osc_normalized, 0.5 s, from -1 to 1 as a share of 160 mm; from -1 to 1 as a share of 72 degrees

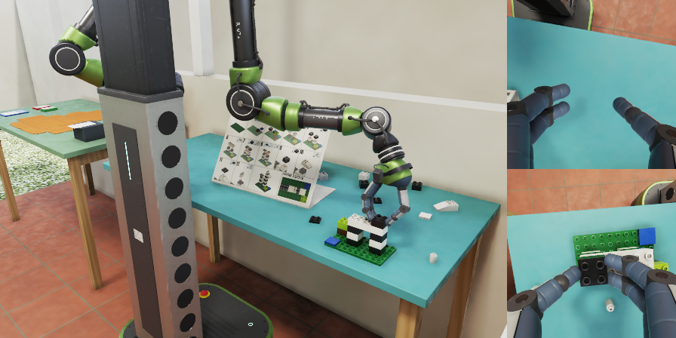R 153 -605 104, -25 4 -97, -2 100 5, 25, tips 0 -19 144, 12 23 146, -12 23 146. L 131 270 137, -1 0 -100, -8 100 0, 50, tips 0 34 145, 12 -33 146, -12 -33 146. Base. Camera -718 -1000 581, 68 65 -35, 68 -73 -2

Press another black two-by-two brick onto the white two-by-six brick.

[0.000, 0.000, 0.083, 0.000, 0.000, 0.000, 0.45, 0.000, -0.219, 0.095, 0.000, 0.196, 0.060, 0.000, 0.192, 0.058, 0.000, 0.000, 0.000, 0.000, 0.000, 0.000, 0.21, 0.000, 0.000, 0.000, 0.000, 0.000, 0.000, 0.000, 0.000, 0.000, 0.000, 0.000, 0.000]
